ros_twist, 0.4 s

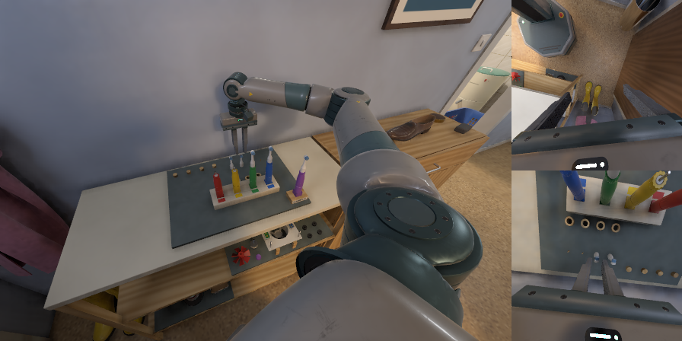R 612 -454 100, 0 0 -100, 41 91 0, 24. L 470 479 257, 0 0 -100, 0 100 0, 128. Base. Head -44 44. Camera 113 -57 598, 51 -50 -70, -70 -72 0

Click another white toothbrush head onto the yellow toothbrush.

right_twist: {linear: {x: -0.001, y: -0.001, z: -0.018}, angular: {x: 0.00, y: 0.00, z: 0.02}}
right_gripper: {position: 0.024}
left_twist: {linear: {x: 0.000, y: 0.000, z: 0.000}, angular: {x: 0.00, y: 0.00, z: 0.00}}
left_gripper: {position: 0.128}
cmd_vel: {linear: {x: 0.000, y: 0.000}, angular: {z: 0.000}}
head: {pan: 0.00, tilt: 0.00}
